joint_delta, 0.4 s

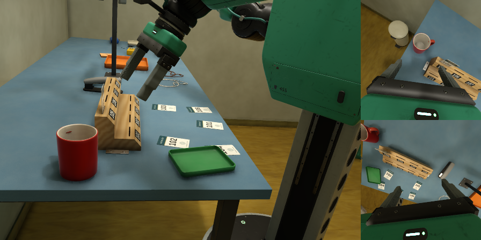R joints 7 114 10 107 119 -98 20, 422 -507 345, 0 0 -100, 0 -100 0, 110. L joints 110 -3 -101 94 78 -69 88, 546 -197 195, 47 -20 -86, -27 -96 8, 101. Torso joints 563. Camera 881 274 365, -66 -65 -39, -73 68 11

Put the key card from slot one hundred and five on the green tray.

R499502502499502500500500 L490414440523290548629482 T499
